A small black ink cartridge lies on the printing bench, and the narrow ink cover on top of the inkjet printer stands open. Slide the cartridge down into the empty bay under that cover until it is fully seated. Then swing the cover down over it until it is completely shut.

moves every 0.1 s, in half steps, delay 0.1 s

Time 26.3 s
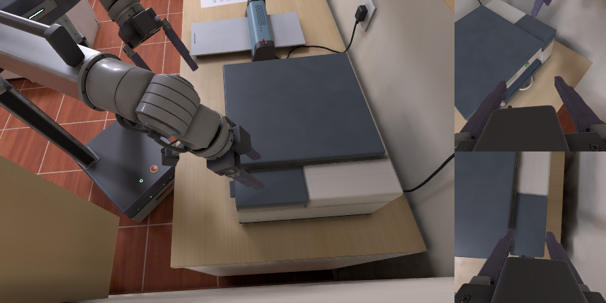C561 R506615300546589502506500400052e455559310 L466604351553571453433500425080e414559398

hold
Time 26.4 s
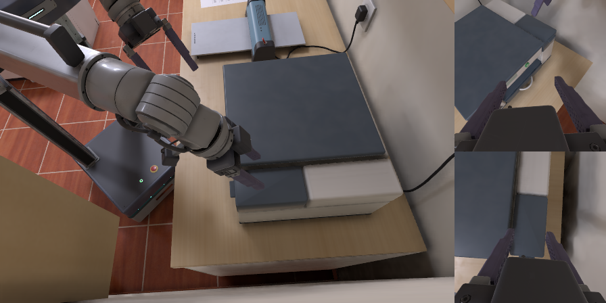C561 R506615300546589502506500400052e455559310 L466604351553571453433500425080e414559398

done
